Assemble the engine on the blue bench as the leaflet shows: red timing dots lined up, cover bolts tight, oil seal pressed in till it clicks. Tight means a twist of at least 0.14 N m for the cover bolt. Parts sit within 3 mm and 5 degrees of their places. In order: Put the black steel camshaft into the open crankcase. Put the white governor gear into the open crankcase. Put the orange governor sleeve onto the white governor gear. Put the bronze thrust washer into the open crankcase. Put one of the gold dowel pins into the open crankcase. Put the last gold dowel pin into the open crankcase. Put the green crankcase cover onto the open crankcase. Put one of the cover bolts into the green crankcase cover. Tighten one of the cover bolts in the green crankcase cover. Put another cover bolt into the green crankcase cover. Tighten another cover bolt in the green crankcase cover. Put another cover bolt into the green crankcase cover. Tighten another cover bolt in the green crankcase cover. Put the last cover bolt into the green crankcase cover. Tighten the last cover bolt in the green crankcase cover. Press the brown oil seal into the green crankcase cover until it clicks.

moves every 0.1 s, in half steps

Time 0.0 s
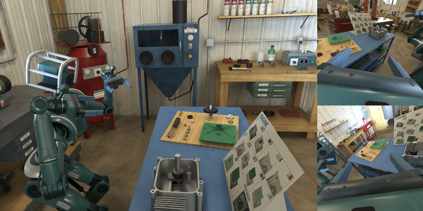C522 R435590476582524552549520415110e401647422 L438612597554525420416512447110e394669664

hold
R500496500 L500496500
R500486500e500486500 L500486500e500486500
R500472500e502472501 L500472500e498472499
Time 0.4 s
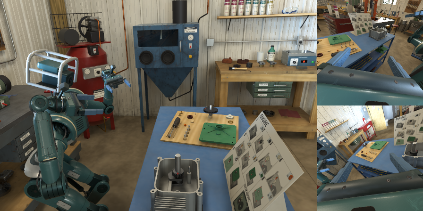C522 R435588476582524552549520415110e400646422 L438610597554525420416511447110e394667664

R500460500e502460501 L500460500e498460499
R500452500e498452499 L500452500e502452501
R500442500e492442494 L500444500e508444503
R500450500e495450497 L500452500e503452502
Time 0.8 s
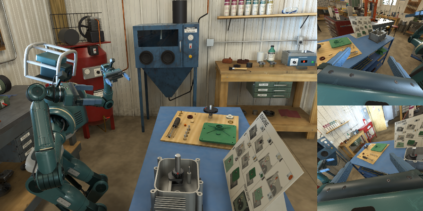C522 R435577476582524552549520415110e400635421 L438599597554525420416512447110e395657664

R500460500e500460500 L500460500e500458500
R500462500e502462501 L500460500e500460500
R500460500e500460500 L500458500e500458500
R500460500e500460500 L500458500e500460500
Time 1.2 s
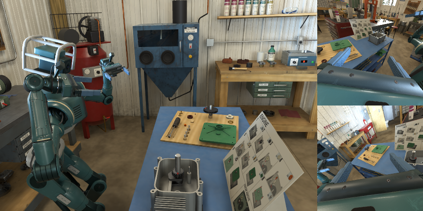C522 R435568476582524552549520415110e399626421 L438590597554525420416512447110e395648664

R500460500e502460501 L500460500e498460499
R500458500e502458501 L500458500e500458500
R500458500e500458500 L500458500e500460500
R500458500e500458500 L500460500e500460500
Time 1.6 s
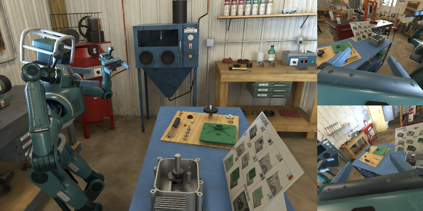C522 R435559476582524552549520415110e400617421 L438582597554525420416512447110e395639664

R500462500e502462501 L500462500e498462499
R500470500e507472505 L500470500e492470497
R500484500e508486506 L500484500e492484497
hold
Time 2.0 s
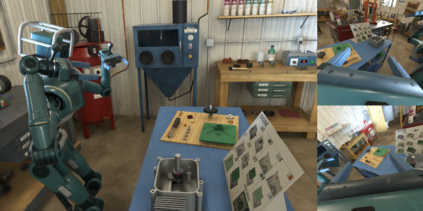C522 R435554476582524552549520415110e401611422 L438577597554525420416512447110e394633664

hold
hold
hold
hold
B503501503
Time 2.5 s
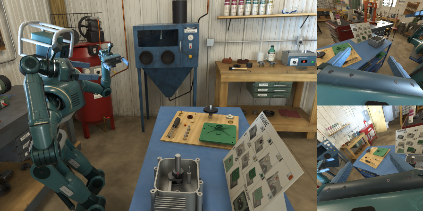C522 R435554476582524552549520415110e401611422 L438576597554525420416512447110e394633664

B512502512
B524505525
B536508538
B547511548
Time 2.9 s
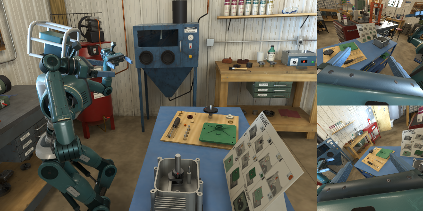C522 R452554488577524559556520419110e418611429 L444576608561525425421512440110e394633670

B555513556
B560515562
B561516565
B561516565
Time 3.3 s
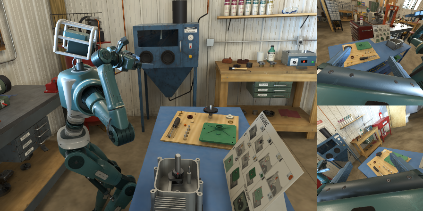C522 R486554519565524572570520431110e461611454 L456576636574525437434512426110e395633686

B558515561
B552513555
B544511546
B534508536
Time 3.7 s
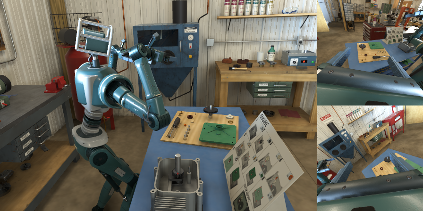C522 R509554550553524582579520443110e496611483 L461577661583525449446511417110e393633702

B522505523
B510502511
hold
hold
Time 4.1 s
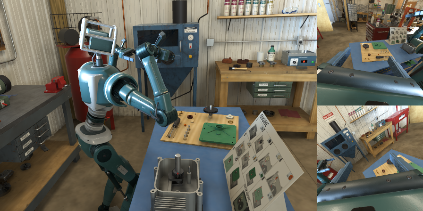C522 R512554555550524583581520445110e505611492 L461576665584525452448512415110e392633706

hold
hold
hold
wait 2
R502500501
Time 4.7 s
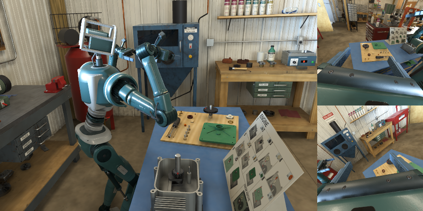C522 R512554555550524583581520445110e505611492 L461576665584525452448512415110e392633705

R504500501501498503500
R512500501501498506500
R519502504502496508500e505506506
R525504505502496508500e513508516
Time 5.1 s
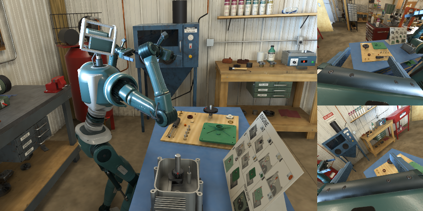C522 R514554556548525584581524447110e505611492 L461576665584525452448512415110e392633705

R531504507502494511500e513508516
R539506510503492514500e510508514
R546510515502492518500e515510520
R550514520501492520500e519510525
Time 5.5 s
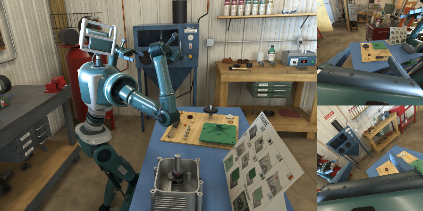C522 R522556558540529587581533452110e508613496 L461576665584525452448512415110e392633705

R555520526501490520500e518510527
R560526532500488522500e518512530
R563530539498488523500e520510534
R565536547497488525500e523508538
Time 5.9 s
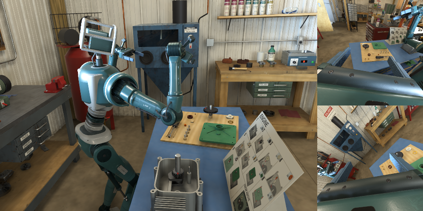C522 R535561565527535590579546458110e512615503 L461576665584525452448512415110e392633705

R565544557495488525500e525506541
R564552566492488526500e526504547
R561560574489486526500
R556566580486486524500
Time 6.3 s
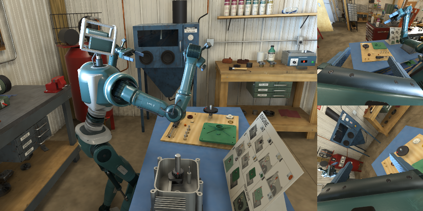C522 R548572579510544589572558463110e517616512 L461576665584525452448512415110e392633705

R551574584482488522500
R545580587479488520500e521494551
R537584587477488518500e521488551
R531588585474490516500e520484552
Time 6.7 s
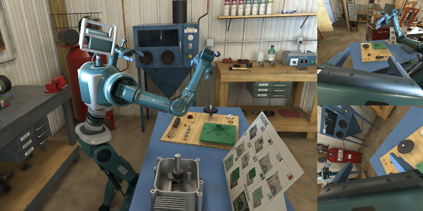C522 R558589598494558582567563461110e522614524 L461576665584525452448512415110e392633706

R525590580471492514500e517482553
R519592574469492510500e515478552
R517590563468492507500e512478552
R517588553466494503500e511474551
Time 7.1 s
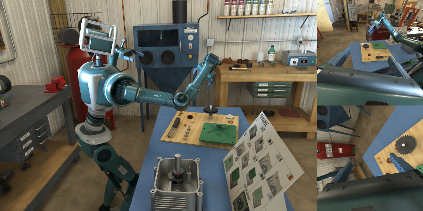C522 R562608613483574566564559451110e525610535 L461576665584525452448512415110e392633706

R516582540466496501500e509472547
R518576527465498498500e507472546
R520568516466498496500e504472544
R523558506467500494500e503468541
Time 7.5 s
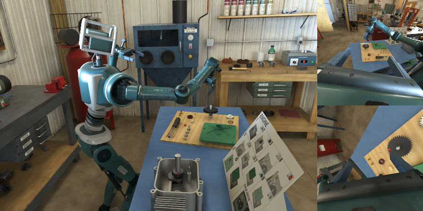C522 R566625620482588544566544440110e527604546 L461576665584525452448512415110e392633706

R525550495467500492500e502470540
R527538489468502490500e499470536
R527530485471502490500e498472530
R528520481474502489500e497476529
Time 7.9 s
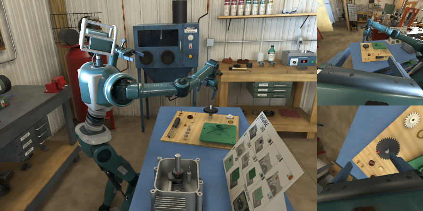C522 R572634618488597522568524431110e527597554 L461576665584525452448512415110e392633706

R528514478476504488500e497478525
R528508478480504491500e495476521
R525502478482502490500e497478518
R521498480484502491500
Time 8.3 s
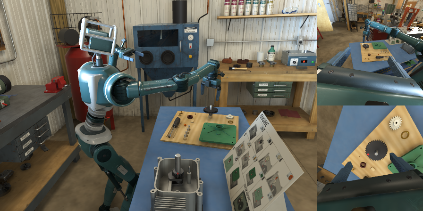C522 R578635613496600507568508427110e526592558 L461576665584525452448512415110e392633705

R517498483488502492500
R512496489492502494500
R508498491495502497500
hold
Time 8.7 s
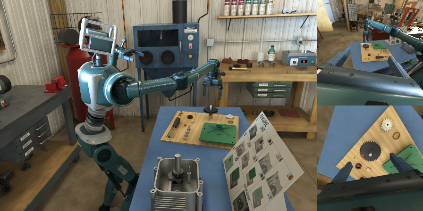C522 R580635611500600500567500426110e525591560 L461576665584525452448512415110e392633705

hold
hold
R500502500500500500493
R500504500500500500480
R500508500
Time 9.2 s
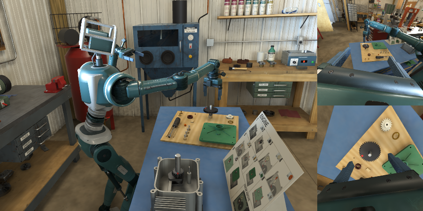C522 R581635610500600500567500425096e525591560 L461576665584525452448512415110e392633705

R500508500500500500482
R500508500
R500508500500500500484
R500508500
